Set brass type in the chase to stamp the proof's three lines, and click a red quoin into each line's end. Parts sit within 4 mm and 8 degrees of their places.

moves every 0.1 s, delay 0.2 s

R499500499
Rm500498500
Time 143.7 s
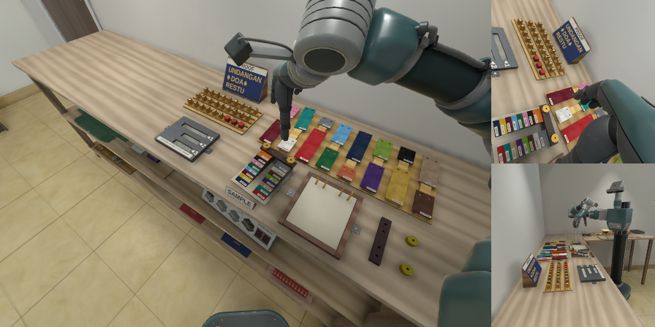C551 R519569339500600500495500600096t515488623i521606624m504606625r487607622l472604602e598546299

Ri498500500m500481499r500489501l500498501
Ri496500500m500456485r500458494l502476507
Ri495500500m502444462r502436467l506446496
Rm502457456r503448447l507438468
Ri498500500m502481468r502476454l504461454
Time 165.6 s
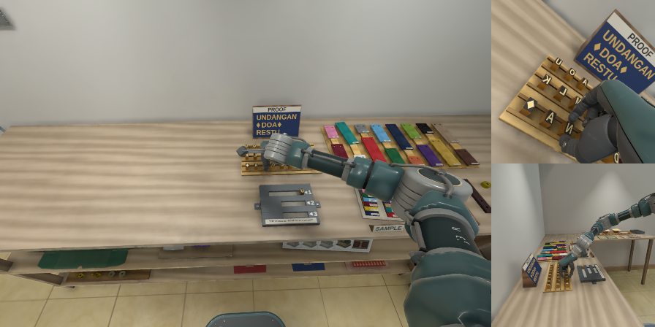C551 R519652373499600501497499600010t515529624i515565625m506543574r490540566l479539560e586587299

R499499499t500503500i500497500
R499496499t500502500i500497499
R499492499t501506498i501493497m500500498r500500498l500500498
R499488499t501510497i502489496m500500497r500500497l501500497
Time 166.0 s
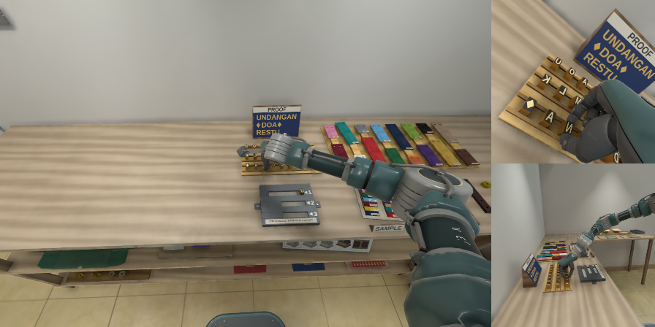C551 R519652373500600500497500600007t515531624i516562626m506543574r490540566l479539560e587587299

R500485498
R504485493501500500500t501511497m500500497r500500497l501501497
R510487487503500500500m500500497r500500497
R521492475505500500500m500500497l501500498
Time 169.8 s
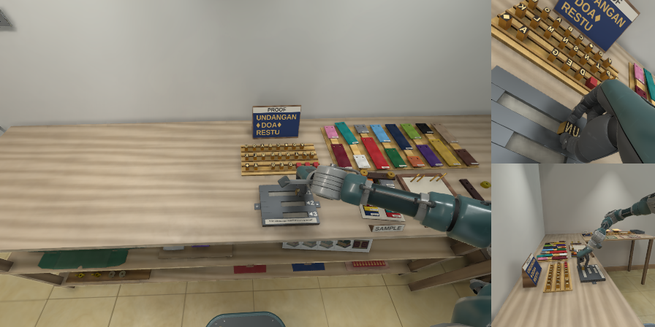C551 R546654346499600498501502600006t516532624i516560625m506545563r490543556l478542551e612580275

R499500499t501506499i500496499
Rt500501500i500500501
Rt500499500i500501500
Rt500498500i500501500
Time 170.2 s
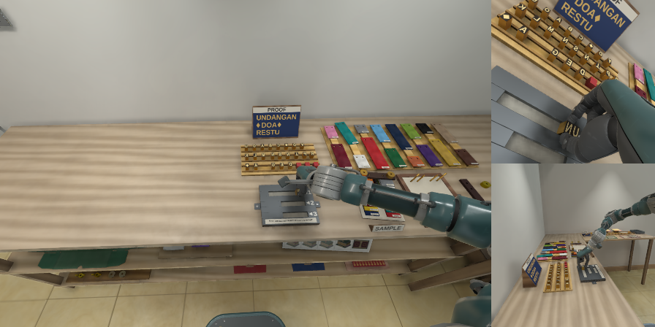C551 R546654346499600499501501600007t516531624i516560625m506545563r490543556l478542551e612580275

R500497499t500498500i500502499
R499493499t500498500i500502500
R499488499i500502500
R499485501i500503500m500500502r500499502l500499501
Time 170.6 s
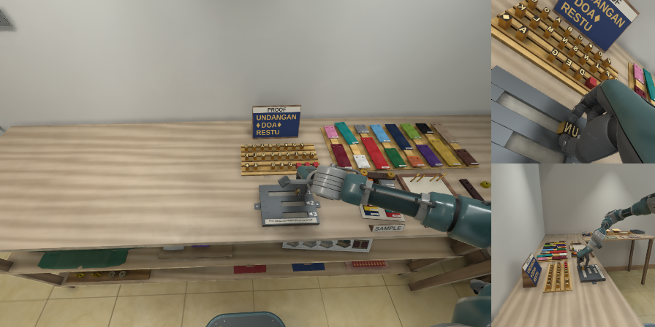C551 R547653346499600499501501600010t516529624i516562625m506545563r490543556l478542551e612580275

R499485506t500499500i499503500m500499507r500498506l501498505
R497487514501499499500m500500506r500498505l500499504e497494509
R495492529501498499500m500499504r500499507l501499506e490497518
R493496542501497500500m500500502r500499505
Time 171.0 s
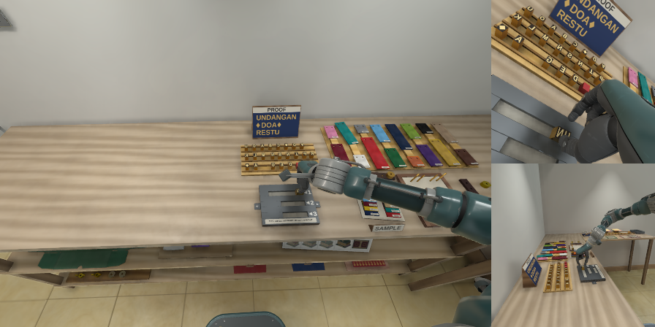C551 R546648348499600499501501600012t515528624i516566625m506544567r490541559l478540553e612578276

R492499546501496500500t500499500m500500502r500499504l501499504
R494501541m500500502r500500502l500500502
R496501529501498499500m500500502r500500501
R497500517m500500502l500500501
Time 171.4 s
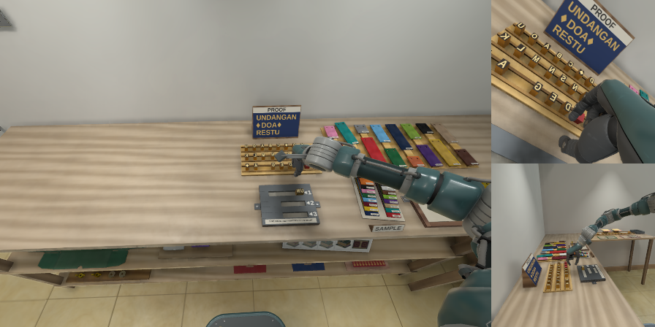C551 R544646365500600500497500600013t515527624i515567625m506544570r490540565l479539559e607578284

R499499507m500500502
Rm500500502
R499500499m500500502
Rm500500502
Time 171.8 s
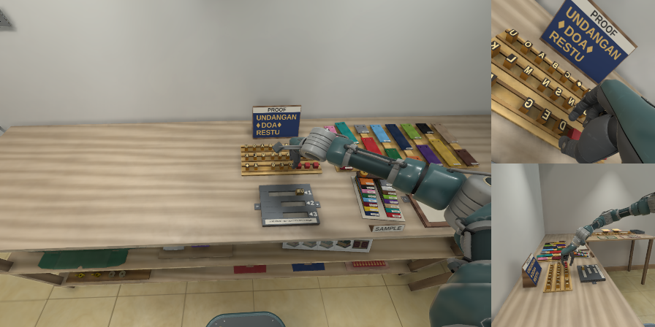C551 R543646372501600500495500600013t515527624i515567625m506543572r490540566l479539560e602579289

hold
R499499499
R499502501
R499508505
R499513507500499501500
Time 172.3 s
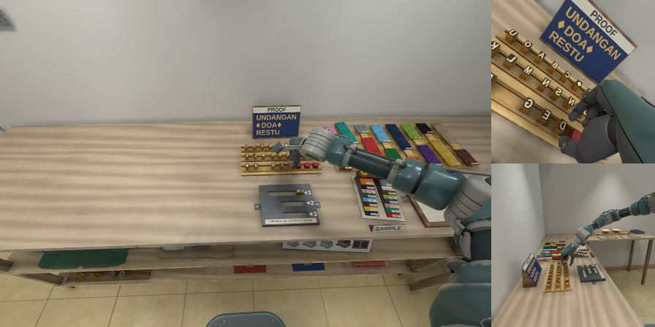C551 R543647372501600500495500600013t515527624i515567625m506543574r490540566l479539560e602580289

R499515504
R499511501
R499505499
hold
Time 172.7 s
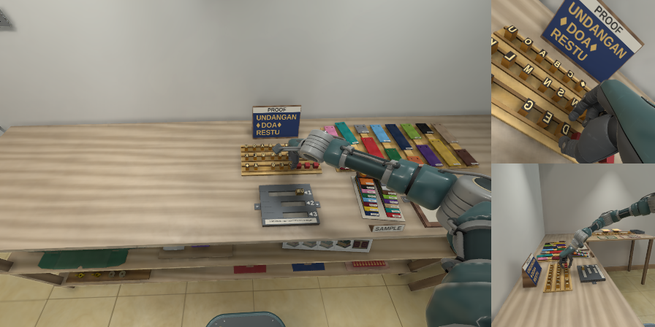C551 R543651374500600500495500600013t515527624i515567625m506543574r490540566l479539560e600582290

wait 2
Rt500504500i500496500
R499500499
Rt500504500i500496500
Rt499504500i500495500
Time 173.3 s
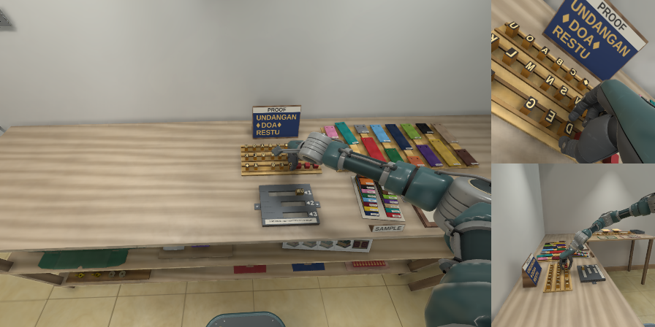C551 R543653374500600500495500600011t515528624i515565625m506543574r490540566l479539560e600582290

hold
Rt500499500
R499496499t501503499i501496499l500500499
R499492499t501508497i501492497m500500497r500500498l500500498
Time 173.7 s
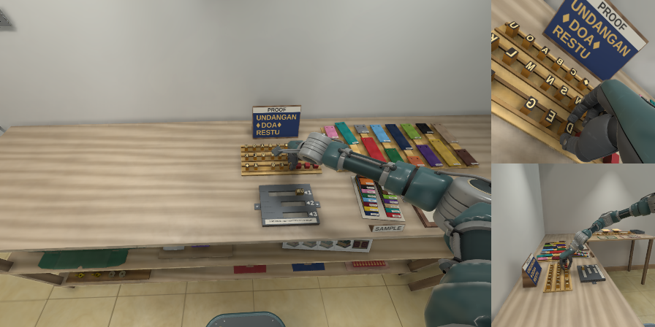C551 R543653374500600500495500600007t515531625i515562626m506543574r490540566l479539560e600582290

R499487499t502513496i502490496r500500497l501500497e503492501
R500485498t501512497m500500497
R499485493501500500500i502490497m500500497r500500497l501501497
R498487486503501500500m500500497r500500497
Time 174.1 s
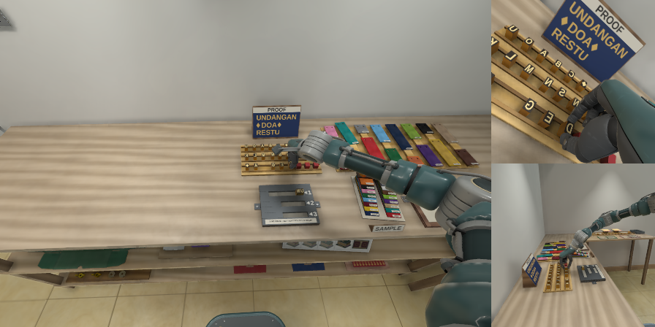C551 R543650374499600500495500600005t515532624i516560625m506544572r490540564l479539558e600581290

R498491474505501500500m500500497l500500498
R499496464506501500500m500500497r500500497l500500498
R498499457507501501500
R498499456508501501500m500500497r500501497l500501498
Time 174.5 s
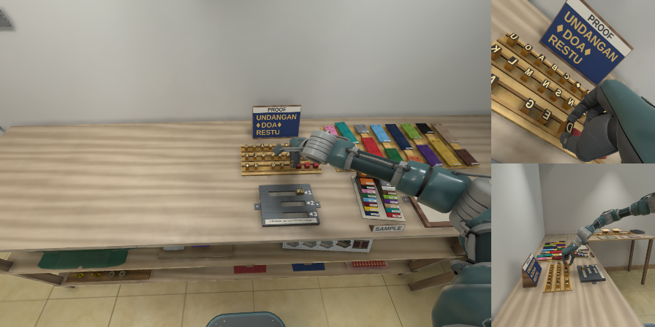C551 R543645369500600505495495600005t515533624i516561625m507544569r490540561l479540555e605579286

R497501459508501501500e515499476
R497503465507501501500m500500497l500501498
R498505475504501501500m500501498r499501498
R499506484502501500500
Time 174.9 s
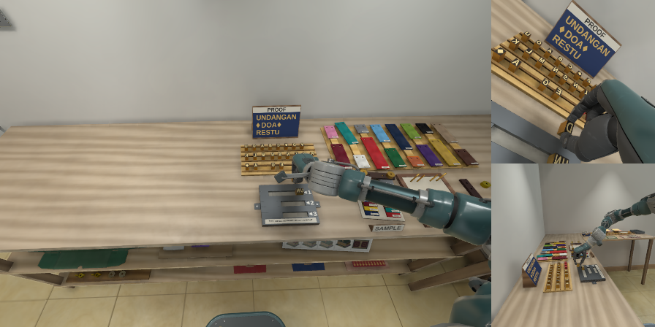C551 R542645350498598517497483598005t515532624i516561625m507544565r490541558l479541553e613580274

R499504492
Rm500501499r500502499l500501499
hold
hold
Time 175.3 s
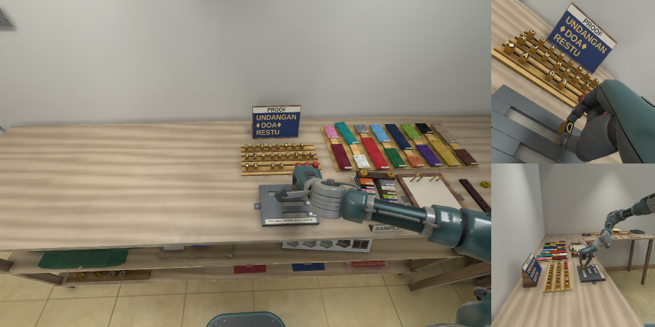C551 R542648345498598520499480598006t515532624i516561625m507545563r490542556l478541551e613581271

R500503499501500500500
R500507498
R500509498501500499500
R499508499
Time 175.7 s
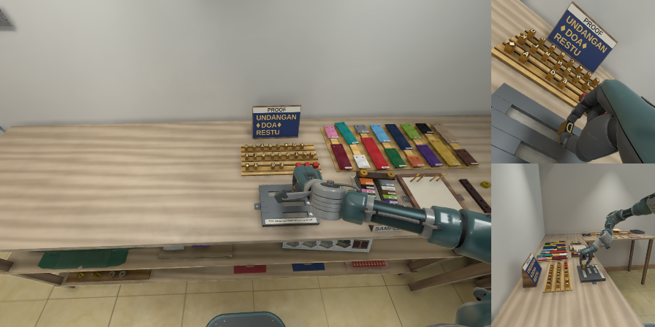C551 R542649345498598521498479598006t515533624i516561625m507546562r490543556l478542550e613582271

R499506499
R500503499
R501501498
R501501498
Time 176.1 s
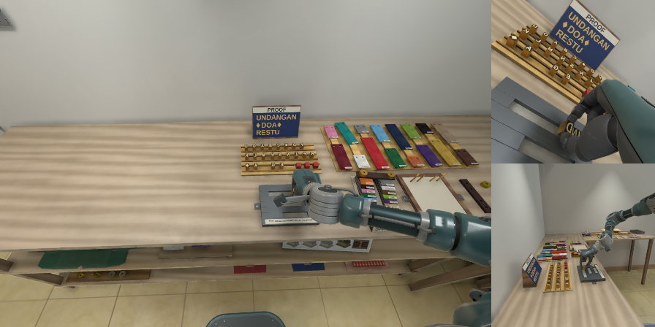C551 R542652345499598521498479598006t515533624i516561625m507546562r490543556l478542550e613583271

R500502499496500500500
R500502502492500500500t502510497
R499503504488500500500
R500503505486500499500
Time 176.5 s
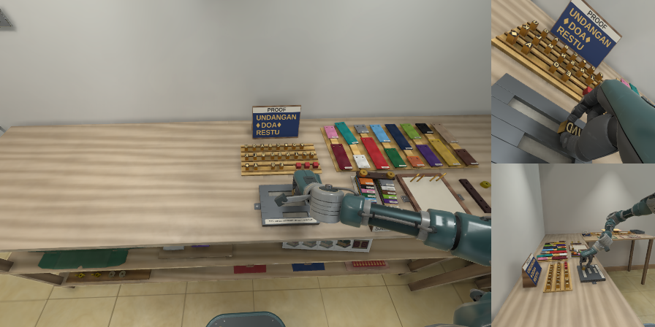C551 R543653345499599516498484599006t515533624i516561625m507546562r490543556l478542550e613582272

R500501503490500499500
hold
hold
hold
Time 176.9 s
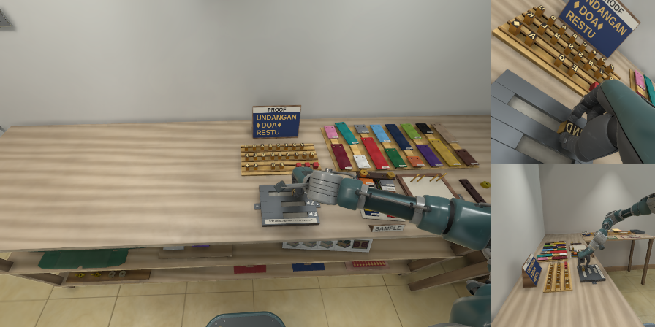C551 R543654346499600502498498600006t516532624i516561625m507546562r490543556l478542550e611581275

R499499499
Rt501508498i501492498
R499500499t500503499i500497499
Rt500499500i500501500
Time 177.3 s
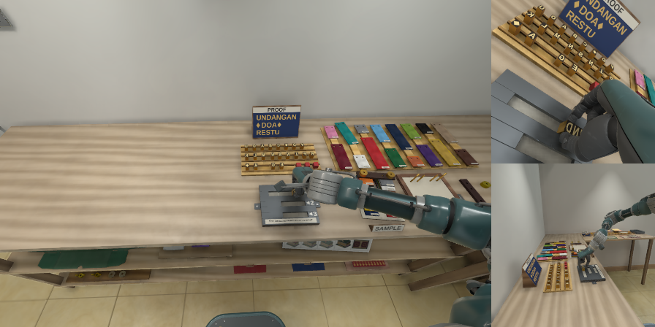C551 R543654346499600502498498600006t516532624i516561625m507546562r490543556l478542550e611581276

Rt500498500i500501500
Rt500498500i500502500
R499497499t500498500i500502500
R499493499t500497500i500503500
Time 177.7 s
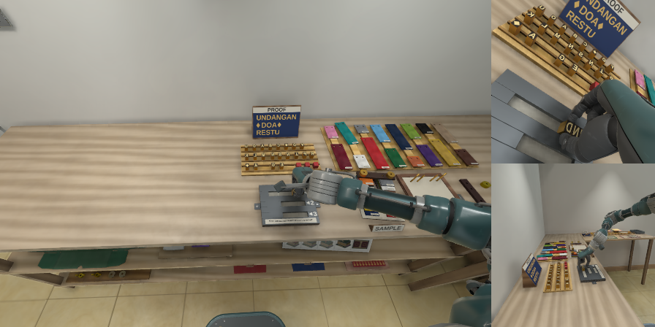C551 R543654346499600502498498600009t516530624i516563626m507546562r490543556l478542550e611581276

R499488499i500503500m500499503r500499502l500499501
R498485500i499502500m500498507r500496504l501498505
R495484503t499499500m500498507r500499505l500498504
R489486507m500498505r500499503l501498506
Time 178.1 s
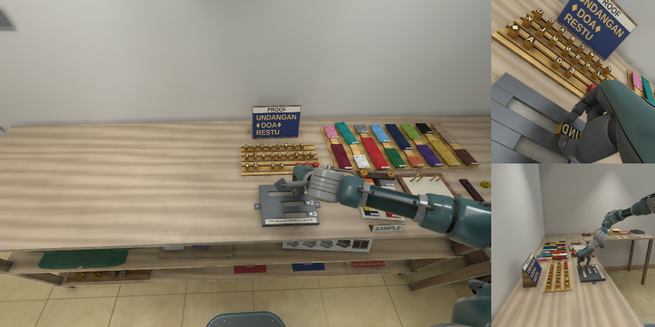C551 R543650346499600503498497600013t516527624i516566626m507544565r490542557l478541552e612580275

R478491515500499500500m500499504r500501505e487501520
R469496522499499500500l501499504
R465498526
R464499526m500501502r500500502
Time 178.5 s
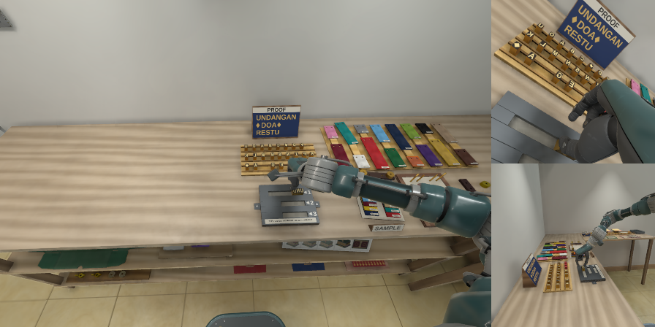C551 R535646352499600502498498600012t515527624i515566626m507542572r490541563l479539558e606581283

R464499526
R464499526500500500500
R466500524m499501501r500499501
R470501521500499500500e471503521
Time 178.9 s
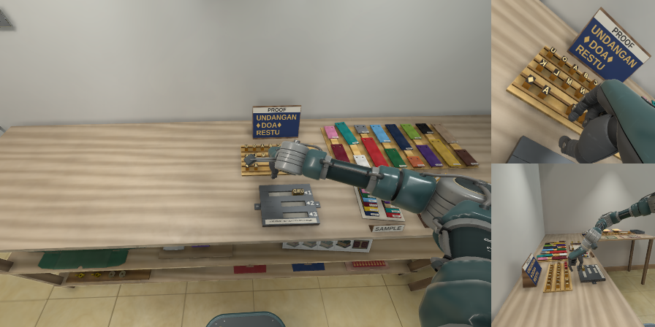C551 R520646363499600501498499600013t515527624i515566626m507543573r490541565l479539559e593585295

R478501515
R487501509
R494500503
hold
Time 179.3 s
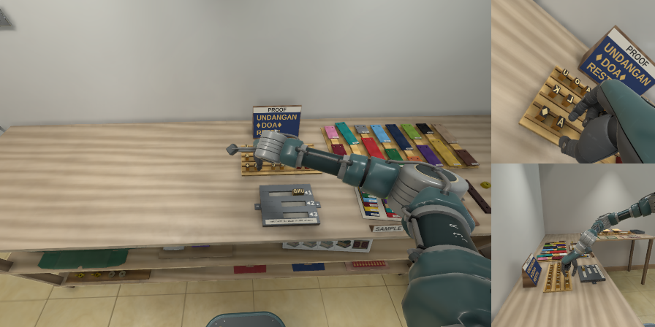C551 R512646370500600500497500600013t515527624i515566626m506544574r490540566l479539559e585586301

hold
hold
R500506503
R500512507
R499515506
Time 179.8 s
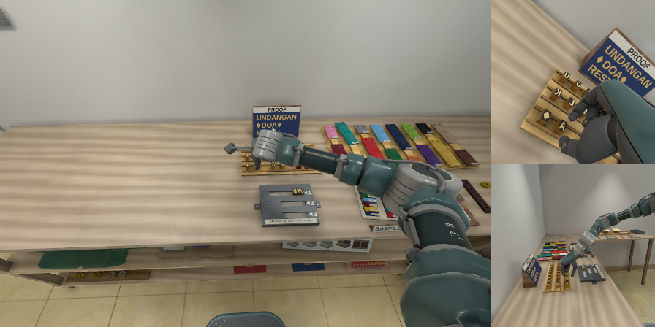C551 R511647371499600501497499600013t515527624i515566626m506544574r490540566l479539559e583587302

R498513502
R499508499500501499500
hold
R499500499500500500500
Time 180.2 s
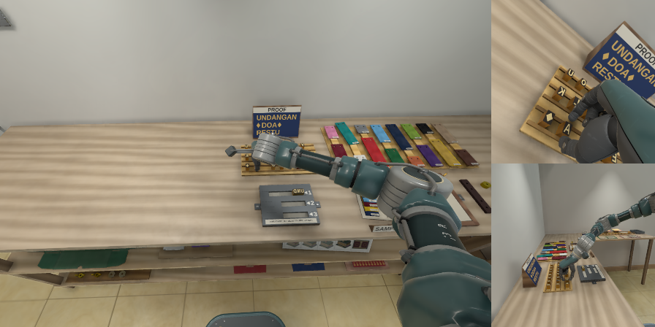C551 R511652373500600501497499600013t515527624i515566626m506544574r490540566l479539559e581589302

hold
hold
Rt500502500i500497500
R500500499t500504500i500494500
Rt500504500
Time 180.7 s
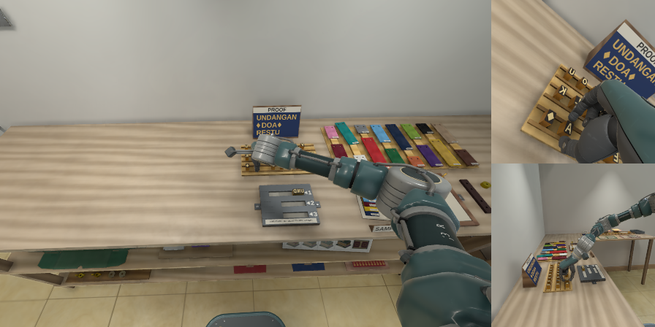C551 R511653373500600500497500600013t515527624i515566626m506544574r490540566l479539559e581589302

Rt500504500i501494500
Rt500504500
R499499499t500503499i500495498
R499496499t501507498i501492497m500500498r500500498l500501498
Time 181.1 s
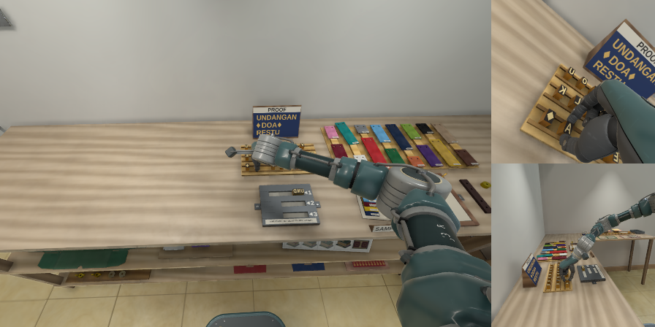C551 R511653373500600501497499600007t515530624i516561626m506544574r490540566l479539559e581589302

R499493499t501511497i502488496m500500497r500500497l501500497
R499488499t501511497i502490497
R500485499t501512497i501489497m500500497r500500497l501501497
R503485495501500500500m500500497r500500497l501500498
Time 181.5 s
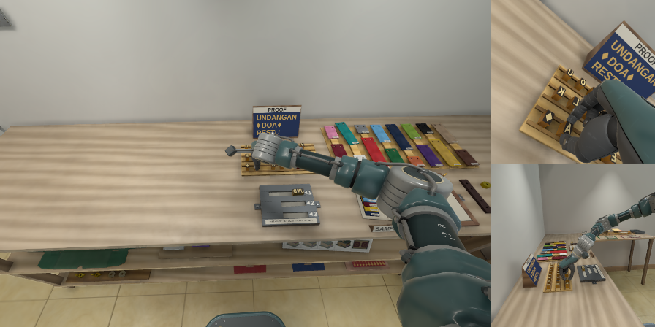C551 R511651373500600500497500600006t515531624i516559625m506544572r490540564l479539557e581589302

R508488490502500500500m500500497l500500498
R517492480503500500500i502489496m500500497r500500497l500500498e523495487
R524496473505500500500e532495479
R529499468506500500500m500500497r500501497l500501498e535496473
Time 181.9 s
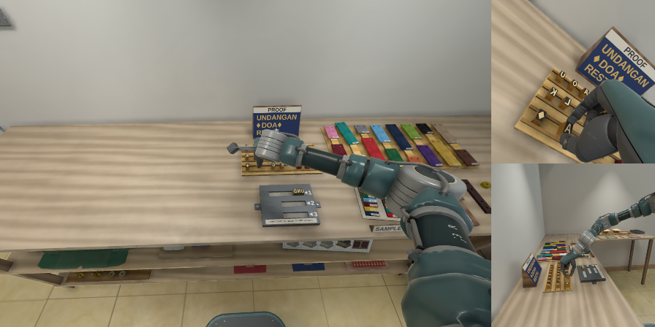C551 R515645369500600503497497600006t515531624i516559626m506544568r490540560l479539554e587586299

R530499466506501501500e535497469
R530499466506501501500m500500497e534495467
R529500467506500500500m500500497r499501499l500501499
R527501470506500500500
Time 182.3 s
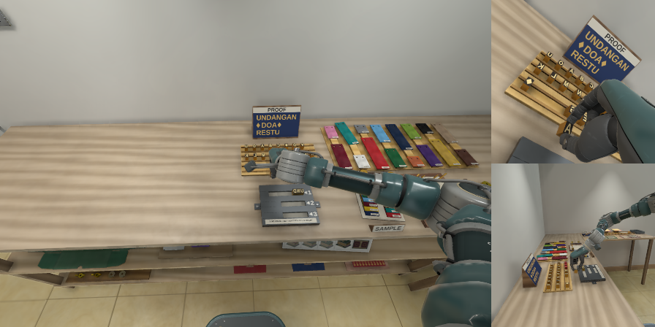C551 R527645356499599512498488599006t515531624i516559625m506544565r490541557l479540552e602584287

R524503474505500500500
R517505481503500500500m500501499r500501499l500501499
R510506488502500500500
R504504494
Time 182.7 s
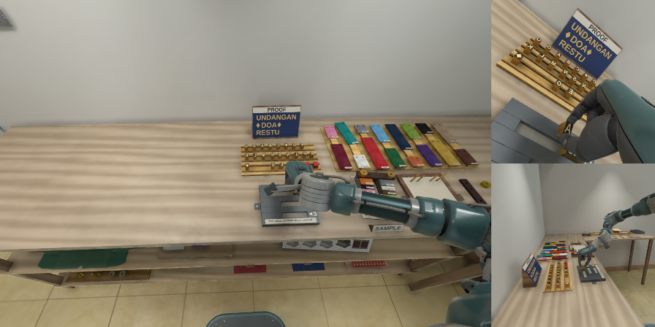C551 R538646346498598520498480598006t515531624i516559625m506545563r490542557l478541551e611582275

hold
R499500499
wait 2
R500503500499500500500
R501506501498500500500
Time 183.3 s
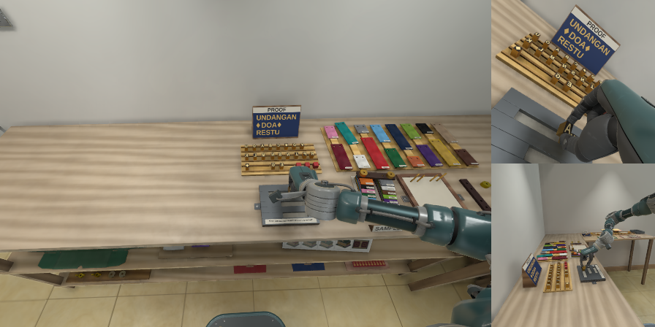C551 R539648345498598520498480598007t515531624i516559625m506545562r490542556l478542551e612582273

R500507501
R500507499
R500505499
R500503499
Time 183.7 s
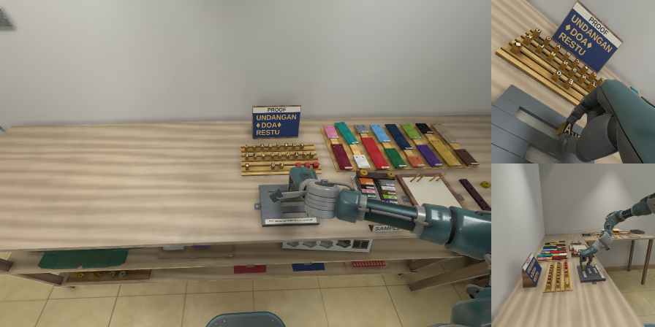C551 R539650345498598518498481598007t515531624i516559625m506545562r490542556l478542551e611583274

R499502498
R500501498499499500500
R500501499496499500500
R501502502492500499500
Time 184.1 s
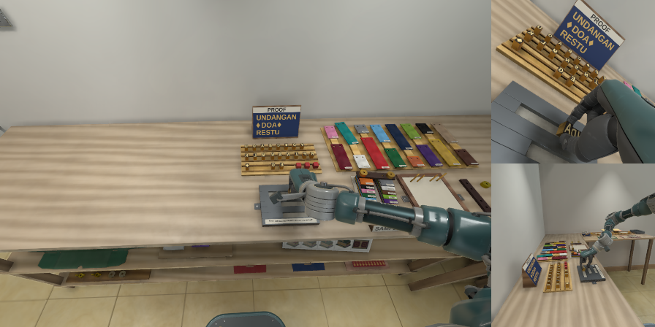C551 R540652345498598518498482598007t515531624i516559625m506545562r490542556l478542551e611583273

R500504504488500499500
R500503505486500499500e495491515
R500501503490500500500
hold
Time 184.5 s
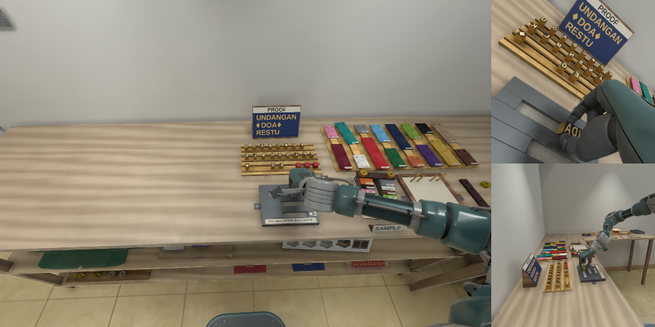C551 R540654346499600505497495600006t515531624i516559625m506545562r490542556l478542551e610581278

hold
hold
R499500499t501506498i501495498
Rt499500500i500499500
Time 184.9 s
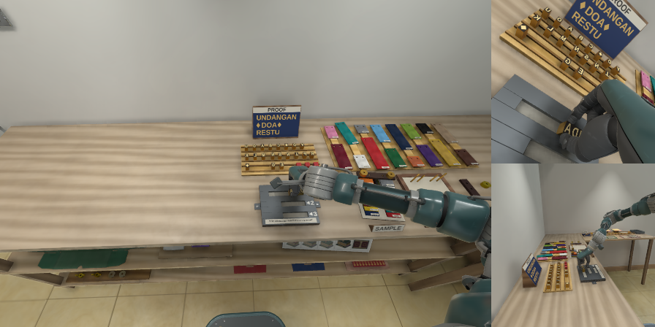C551 R540654346499600499497501600006t515531624i516559625m506545562r490542556l478542551e610580279

Rt500499500i500501500
Rt500498500i500501500
R499497499t500498500i500502500
R499493499t500497500i499503500
R499488499t500496500i499504500
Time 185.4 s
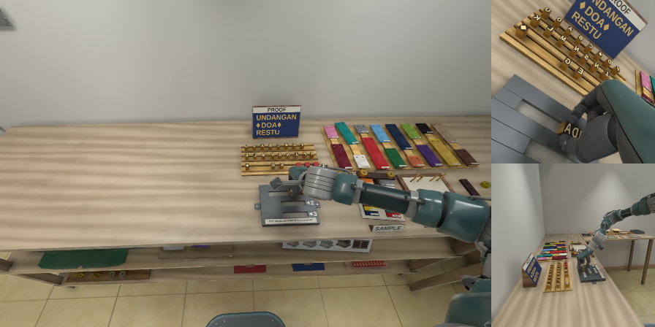C551 R540653346499600499498501600010t515529624i516562626m506545562r490542556l478542551e610580279

R499485500t500498500i499504500m500500502r500498503l500499501
R497485505m500497505r500498506l501498505
R495487511500500499500t500501500m500498508r500500505l500498504
R491492523m500497506r500500503l501498506
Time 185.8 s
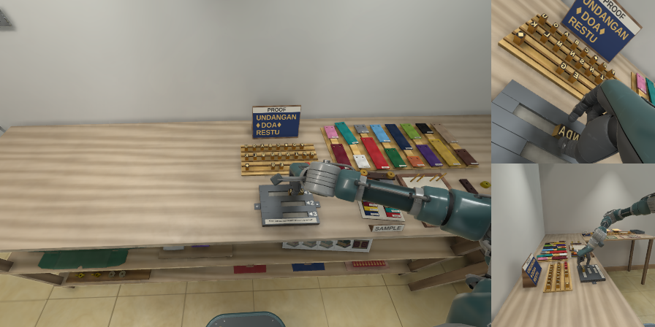C551 R540648347499600499498501600015t515526624i515566626m506545564r490540559l478541552e610579279

R487496533501499500500m500501506r500500502
R486498539501499500500r500500502l501500504
R485499540m500501504r500500502l500500502e477503526
R485500540501499499500r500500502e475502526
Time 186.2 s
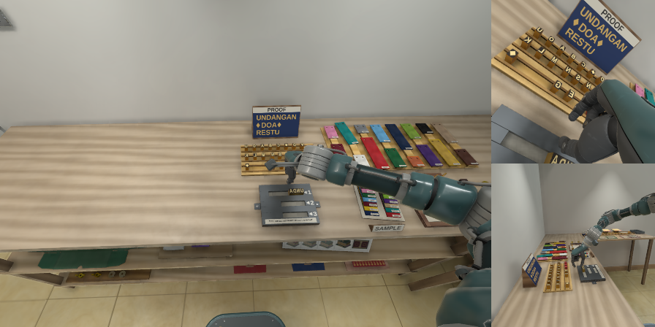C551 R536646357499600499497501600013t515527624i515567626m506543571r490541562l479539558e606580284

R485500540r500500502l500500501e474503524
R486500537501499500500e475503521
R488500532e478501518
R492501523
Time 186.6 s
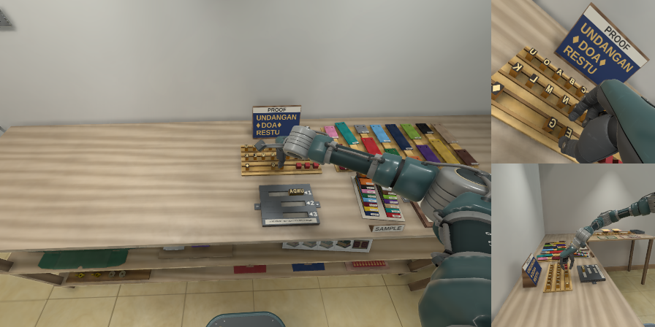C551 R530646374500600500496500600013t515527624i515567626m506543574r490541565l478539559e596581295

R495501513r500499501
R497500505
R498499501
hold
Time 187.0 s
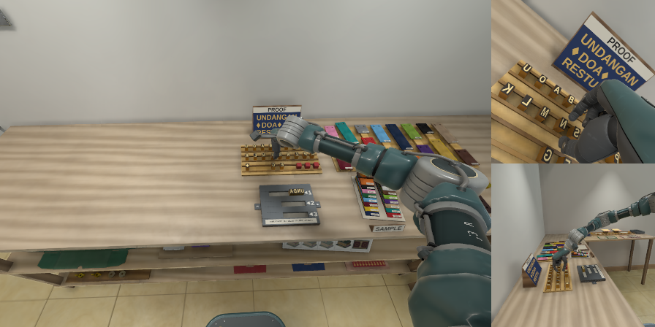C551 R528646383500600500495500600013t515527624i515567626m506543574r490540566l478539560e588581300

hold
R499505503
R499510507
R499514506
R499514502501499499500
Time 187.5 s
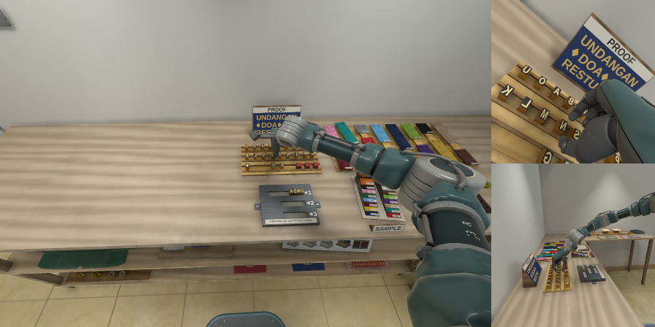C551 R527648385500600500495500600013t515527624i515567626m506543574r490540566l479539560e586582302

hold
R499502499
R499499499
hold
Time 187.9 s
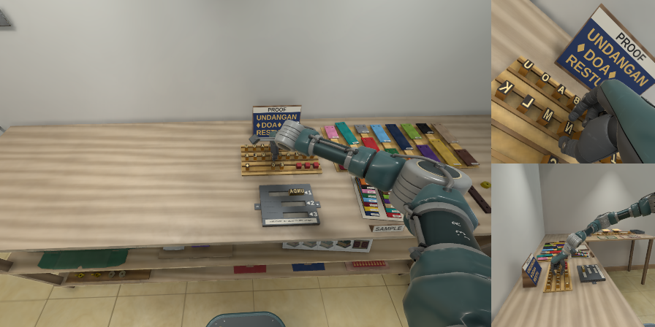C551 R527652386500600501494499600013t515527624i515567626m506543574r490540566l479539560e585584301

Rt499503500i500496500
R500500499t500505500i501494500
Rt500505500i501494500
Rt500505500i501493500
Rt500501500i500497500
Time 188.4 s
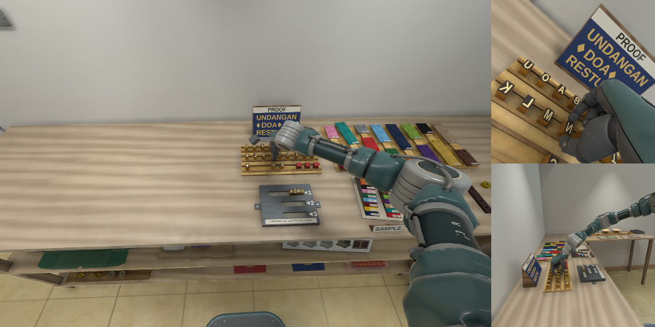C551 R527653386500600501494499600010t515529624i515564626m506543574r490540566l479539560e585584301

Rt500504499i500494498m500500499r500500499l500500499
Rt501509497i501491496m500500497r500500497l501500497
R499497499t501513496i502489496
R499492499m500500497r500500497
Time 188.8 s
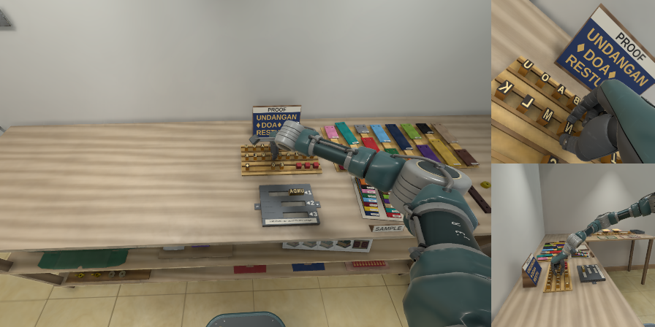C551 R528653386500600501494499600006t515530625i515560626m506543574r490540566l478539559e585584301

R499487499i502489497m500500497r500500497l501500497
R499485498m500500497r500500497
R500485493i501488496m500500497r500500497
R502488486502501501500m500500497r500500497l500500498
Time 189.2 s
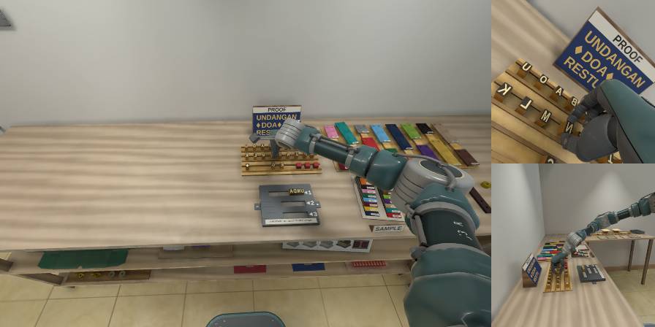C551 R528649386500600501494499600005t515532624i516560626m506543570r490540562l479539556e586583301

R504492472504501501500
R507496460505501500500m500500497r500501498l500501498e527499478
R508497454506501500500e529499474
R508499453506501501500m500500497r500501498e528501472
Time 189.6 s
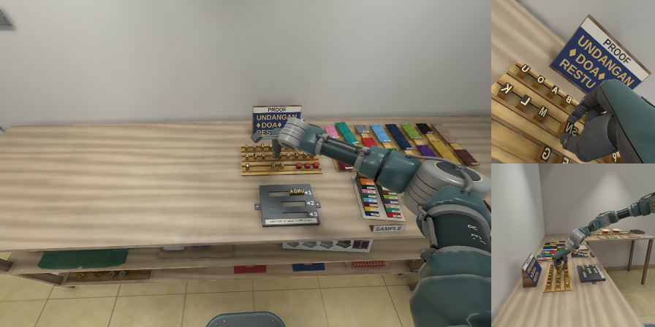C551 R529645380500600504495496600005t515532624i516560626m506544567r490539559l479539553e591582298

R508500452505501501500e526502471
R508500453505501500500m500501498r499501499l500501499e523500472
R507501456505500500500
R506503462505500501500
